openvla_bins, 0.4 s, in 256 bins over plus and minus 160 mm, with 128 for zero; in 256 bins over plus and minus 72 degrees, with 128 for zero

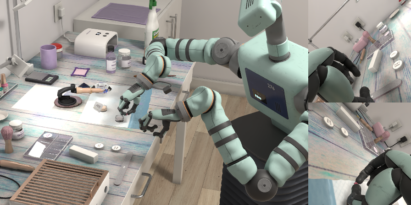R -97 43 1700, -25 87 42, -77 8 -63, 0, tips 15 31 91, 15 47 92, 5 37 57. L -17 97 1494, -46 81 37, 89 37 29, 12, tips 14 -22 90, 15 -57 91, 5 -36 63. Camera 855, 4 -89 -46

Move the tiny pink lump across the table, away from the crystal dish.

140 153 95 134 150 128 0 128 128 128 128 128 128 128 128 128 128 128 128 128 128 128 39 128 128 128 128 128 128 128 128 128
